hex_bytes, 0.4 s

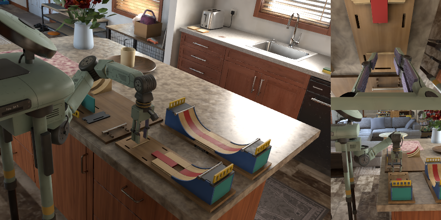R -26 771 1229, 0 100 0, -71 0 -70, 43. Base. Camera 837, 5 46 89, 99 -10 0

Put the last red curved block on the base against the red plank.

800800800800800800A40821BB27C3
